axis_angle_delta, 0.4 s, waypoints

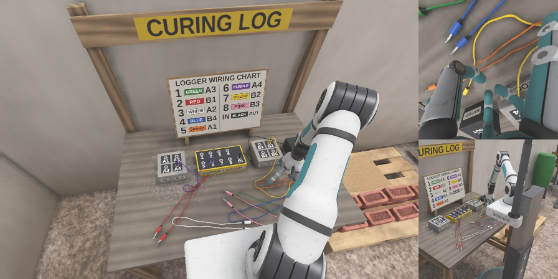R 468 -320 83, 0 1 -100, 100 3 0, 24, tips 0 -20 133, 113 -37 129, 11 16 133, -12 16 132, -113 -37 129. Base. Camera 18 170 976, 63 -11 -76, -18 -98 0

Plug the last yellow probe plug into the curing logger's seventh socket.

position: 1.0 -0.3 -8.2; rotation: -0.37 -0.04 -0.93 1.0; gripper: 2.4; thumb: 0.0 0.0 0.0; index: 0.1 -0.1 -0.1; middle: 0.0 0.0 0.0; ring: 0.0 0.0 0.1; little: 0.0 0.1 0.0
base: 0.0 0.0 0.0
